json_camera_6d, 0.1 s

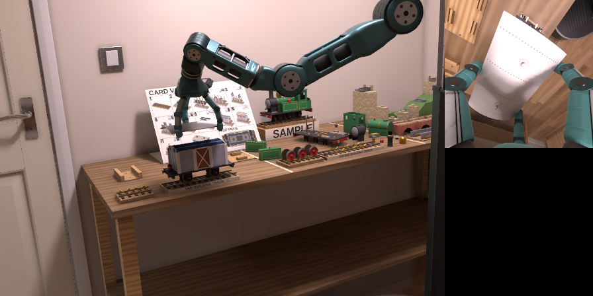R -82 -62 1337, 7 97 23, 44 18 -88, 131, tips 0 -75 153, 63 37 154, -63 36 153. Base. Camera 436, -7 -97 -24
{"arm": {"position": [-0.082, -0.062, 1.337], "rotation": [0.895, -0.168, 0.414, 0.441, 0.180, -0.879], "gripper": 0.131, "thumb": [0.000, -0.075, 0.153], "index": [0.063, 0.037, 0.154], "middle": [-0.063, 0.036, 0.153]}, "base": [0.000, 0.000, 0.000]}

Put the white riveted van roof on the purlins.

{"arm": {"position": [-0.082, -0.061, 1.335], "rotation": [0.894, -0.169, 0.414, 0.441, 0.182, -0.879], "gripper": 0.116, "thumb": [0.000, -0.069, 0.154], "index": [0.062, 0.032, 0.154], "middle": [-0.061, 0.032, 0.154]}, "base": [0.000, 0.000, -0.039]}
